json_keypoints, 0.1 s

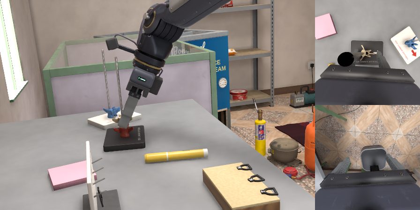R 438 81 131, 0 0 -100, 0 -100 0, 110. L 599 608 55, 15 43 -89, 94 -34 -1, 56. Camera -180 788 294, 92 -30 -26, -34 -94 -8
{"right": {"points": [438.4, 81.3, 251.4, 438.2, 146.0, 131.3, 438.1, 16.0, 131.6]}, "left": {"points": [581.2, 555.9, 161.7, 634.6, 595.1, 54.8, 563.3, 620.6, 55.3]}}

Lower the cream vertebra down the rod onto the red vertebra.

{"left": {"points": [580.3, 555.3, 163.1, 633.9, 594.7, 56.4, 562.6, 620.2, 56.8]}}
